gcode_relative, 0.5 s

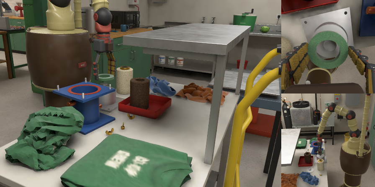R 482 -114 149, 0 0 -100, -1 -100 0, 92. Camera 1329 -1020 483, -54 78 -33, 82 57 3

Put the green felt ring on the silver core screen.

G91 G1 X-14.1 Y108.7 Z30.0 A0.0 B0.0 C0.0 S82.6
